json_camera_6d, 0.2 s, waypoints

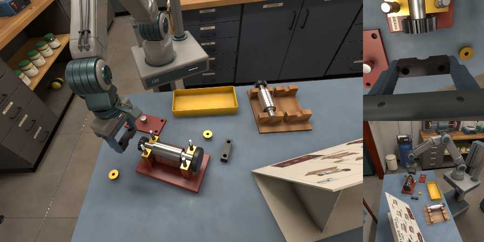R -163 49 575, 12 63 77, -37 75 -55, 71. Camera 548, -12 -62 -77
{"arm": {"position": [-0.163, 0.049, 0.575], "rotation": [0.923, 0.219, -0.317, -0.367, 0.748, -0.553], "gripper": 0.071}}

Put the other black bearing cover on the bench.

{"arm": {"position": [-0.169, 0.070, 0.607], "rotation": [0.923, 0.220, -0.316, -0.367, 0.748, -0.553], "gripper": 0.062}}
